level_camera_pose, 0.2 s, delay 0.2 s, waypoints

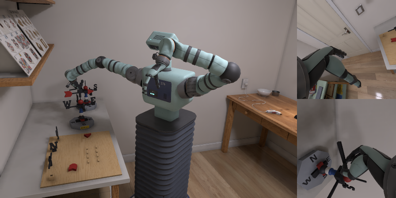R -583 617 1877, 44 82 36, -65 2 76, 0, tips 14 30 90, 16 46 91, 6 37 54. L 26 306 967, 0 100 0, 63 0 78, 81, tips 13 10 103, 18 -89 104, 3 -90 105. Base. Camera 807, 1 34 94, 100 -4 0
R354654719544582536435502576000t500500500i500500500m500500500 L506576492500600500563500578081t500500500i500500500m500500500 B500500500

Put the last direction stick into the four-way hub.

R358664724545582536436501577000t501505498i501494497m500500498 L506577492500600500563500578081
